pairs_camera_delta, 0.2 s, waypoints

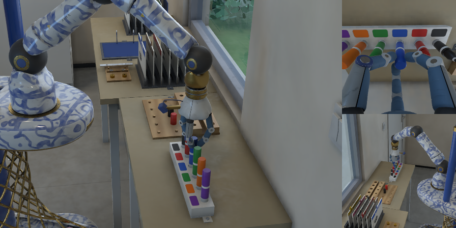R 63 78 1394, -3 87 49, 35 -45 82, 18, tips 0 -14 145, 13 13 145, -18 3 146. Base. Camera 867, 3 -87 -49

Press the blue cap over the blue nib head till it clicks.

position x=+0 y=-12 z=-8 grip=+2 thumb thumb_x=+0 thumb_y=-2 thumb_z=+0 index index_x=+2 index_y=+0 index_z=+0 middle middle_x=-1 middle_y=+2 middle_z=+0 | base forward=+0 left=+0 turn_left=+0.0
